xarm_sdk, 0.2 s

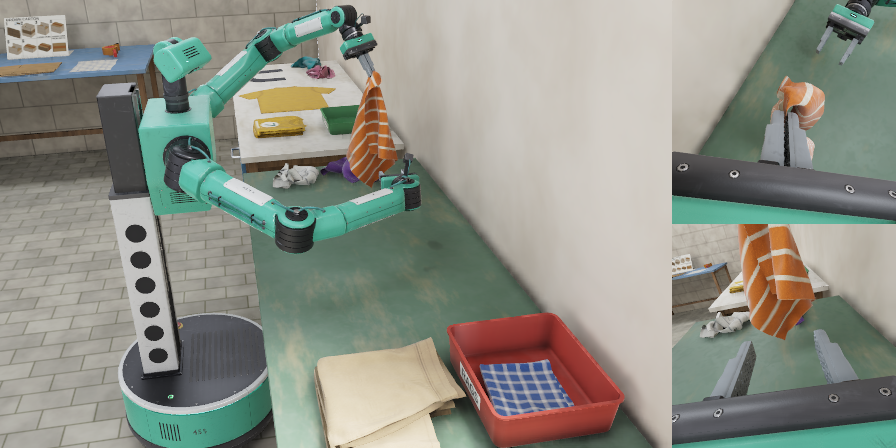R 693 -173 200, 3 100 -10, 100 -3 0, 60. L 682 77 463, 34 -50 -80, -92 -36 -16, 2. Base. Camera 226 -1994 968, 14 88 -45, 99 -17 -3
right.set_servo_cartesian([692.5, -172.9, 200.5, 179.9, -84.5, 88.6])
right.set_gripper_position(465)
left.set_servo_cartesian([681.5, 77.1, 462.6, -168.6, -35.8, -75.1])
left.set_gripper_position(18)
base.move(0.0, 0.0, 0.0)

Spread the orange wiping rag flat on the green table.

right.set_servo_cartesian([691.6, -173.5, 199.3, 180.3, -85.1, 88.1])
left.set_servo_cartesian([680.1, 75.9, 462.1, -175.6, -33.8, -63.6])
left.set_gripper_position(3)
